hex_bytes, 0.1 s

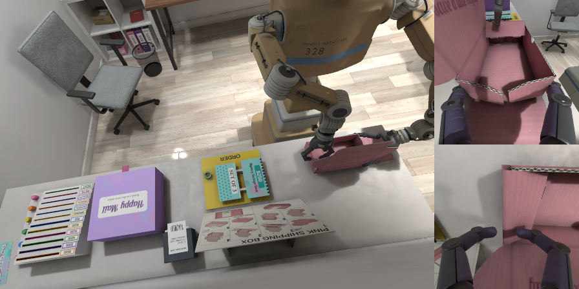R 322 900 350, -2 97 -26, 99 4 11, 31, tips 0 -24 130, 0 23 131. L 530 937 401, -88 47 -12, -13 1 99, 126, tips 0 74 146, 0 -75 145. Base. Camera 1767, -11 89 44, 99 12 0

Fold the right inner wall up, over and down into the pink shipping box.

80982580E8977FC7FFC12800800800800800800800800800800800800113800800800800800800800800800
